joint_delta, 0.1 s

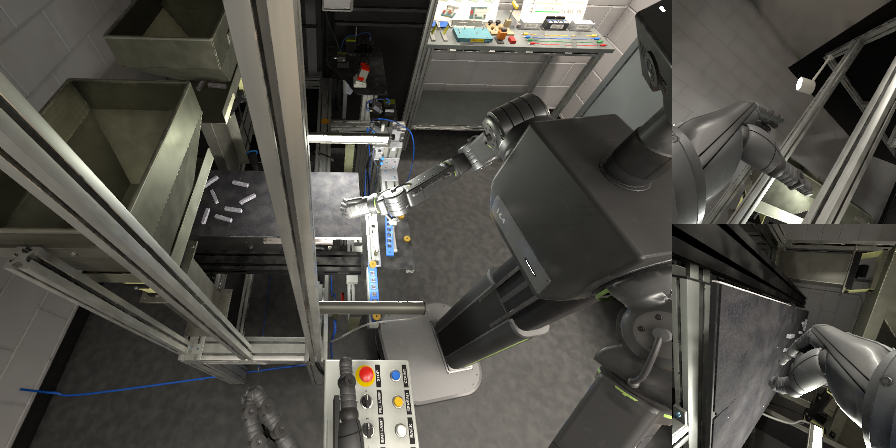R joints -29 33 -8 116 -31 -51 8, 367 -377 954, 21 -75 -63, 95 32 -6, 11, tips 12 22 105, 13 56 106, 5 36 62, -9 34 56, -18 33 50. L joints 30 35 0 109 103 -34 32, 548 194 1457, 15 -98 13, -88 -19 -43, 81, tips 13 10 103, 18 -89 104, 3 -89 105, -11 -90 102, -24 -88 86. Torso joints 937. Base. Camera 533 235 1793, -11 -55 -83, -99 17 2

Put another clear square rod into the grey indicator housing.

R545610481461632608460501t500500500i500499500m500500500r500501499l500500500 L500500500500500500499500 B500500500
